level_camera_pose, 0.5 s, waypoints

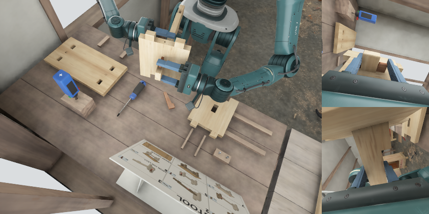R 65 500 526, 96 1 -28, -1 100 1, 44. L 26 499 392, -94 -1 34, 0 -100 -1, 65. Base. Camera 750, 5 89 45, 100 -6 0
R516625381596501472499600501044 L507625348406499534500400499065 B500500500

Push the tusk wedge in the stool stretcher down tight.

R516625381596501472499600500034 L507625348406499534500400499064
